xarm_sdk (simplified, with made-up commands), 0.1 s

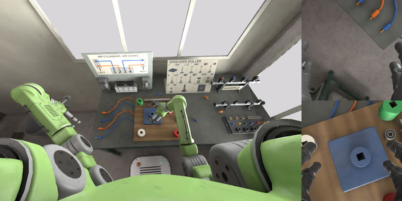R 441 -39 125, 19 54 -82, 94 -34 0, 108, tips 18 -62 146, 18 62 147, -18 62 147, -18 -62 147. L 408 472 220, 4 -5 -100, -75 -66 0, 126, tips 18 74 147, 18 -74 147, -18 -74 147, -18 74 147. Base. Camera 106 -1 840, 53 -4 -85, -7 -100 0
right.set_servo_cartesian([441.3, -38.6, 124.6, -179.7, -34.8, 69.8])
right.set_gripper_position(727)
right.move_thumb(18.4, -62.3, 146.4)
right.move_index(18.4, 61.6, 146.7)
right.move_middle(-18.4, 61.6, 146.7)
right.move_ring(-18.4, -61.6, 146.7)
left.set_servo_cartesian([408.1, 472.3, 220.3, 179.9, -3.6, -48.8])
left.set_gripper_position(850)
left.move_thumb(18.4, 74.0, 146.6)
left.move_index(18.4, -74.1, 146.5)
left.move_middle(-18.4, -74.1, 146.5)
left.move_ring(-18.4, 74.1, 146.5)
base.move(0.0, 0.0, 0.0)

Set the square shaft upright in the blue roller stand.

right.set_servo_cartesian([440.5, -39.5, 125.0, -179.8, -34.9, 69.8])
right.set_gripper_position(730)
right.move_thumb(18.4, -61.7, 146.1)
right.move_index(18.4, 62.0, 146.6)
right.move_middle(-18.4, 62.0, 146.6)
right.move_ring(-18.4, -62.0, 146.6)
left.set_servo_cartesian([407.3, 471.4, 221.2, 180.1, -3.6, -48.8])
base.move(20.7, 6.5, 0.0)
